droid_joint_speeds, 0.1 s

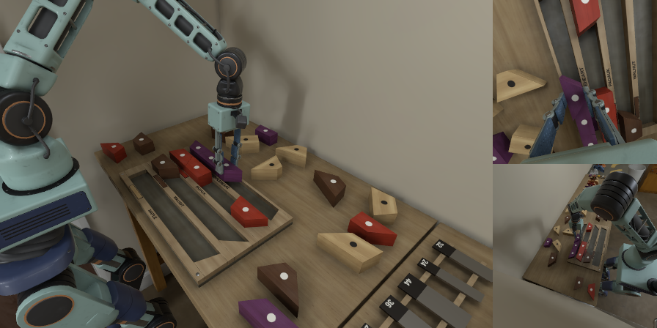R joints -22 43 -51 110 40 54 41, 444 -125 67, -10 3 -99, -99 0 10, 39. Torso joints 382. Base. Camera 75 -695 537, 50 65 -57, 78 -62 -3

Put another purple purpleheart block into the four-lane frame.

[0.05, -0.21, 0.10, 0.37, 0.25, -0.47, -0.31, 0.78, 0.000, 0.000, 0.000, 0.00]
